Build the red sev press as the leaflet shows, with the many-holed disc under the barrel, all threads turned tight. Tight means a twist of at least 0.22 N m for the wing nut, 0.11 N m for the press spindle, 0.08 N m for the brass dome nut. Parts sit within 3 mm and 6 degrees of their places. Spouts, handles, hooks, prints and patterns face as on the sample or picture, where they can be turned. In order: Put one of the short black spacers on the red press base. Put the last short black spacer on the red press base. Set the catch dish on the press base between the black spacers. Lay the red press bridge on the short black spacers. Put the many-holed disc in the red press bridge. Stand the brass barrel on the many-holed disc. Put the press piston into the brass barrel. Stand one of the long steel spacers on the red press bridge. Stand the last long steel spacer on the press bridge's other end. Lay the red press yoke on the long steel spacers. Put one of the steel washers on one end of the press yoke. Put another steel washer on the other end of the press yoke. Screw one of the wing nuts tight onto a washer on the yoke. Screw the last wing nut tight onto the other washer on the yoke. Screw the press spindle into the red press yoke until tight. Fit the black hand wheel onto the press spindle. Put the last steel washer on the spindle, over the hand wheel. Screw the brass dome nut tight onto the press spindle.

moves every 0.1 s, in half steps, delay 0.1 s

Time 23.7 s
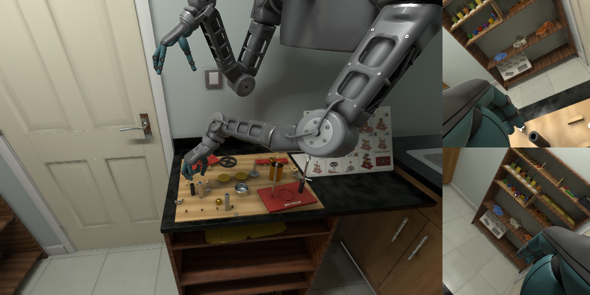C530 R460535432500600500406500466096t515488623i521606624m504606625r487607622e518558480 L468629407500600500594500534032t515476624i523430625m506430625r490460566e552555350

L483518499
hold
L500500497
hold
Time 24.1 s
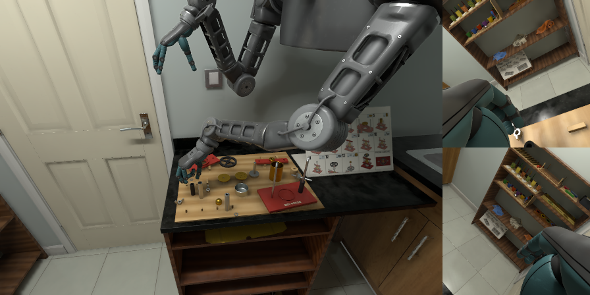C530 R460535432500600499406500466096t515488623i521606624m504606625r487607622e518558480 L466631406500600500594500535032t515476624i523430625m506430625r490460566e550554353

hold
hold
L500510500
L501520501
L503534503e488494508
